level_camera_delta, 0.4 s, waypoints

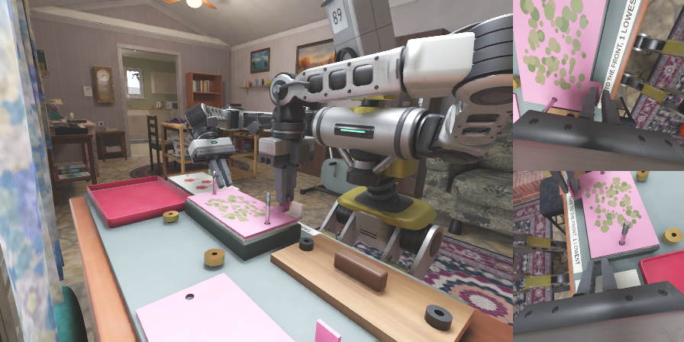R -78 192 644, 40 77 -51, -79 1 -61, 12. L 63 179 511, 0 100 0, 79 0 61, 12. Base. Camera 255, 1 24 97, 100 -2 0

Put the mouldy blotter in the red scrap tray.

R500508499500500500500 L500509500 B500500500
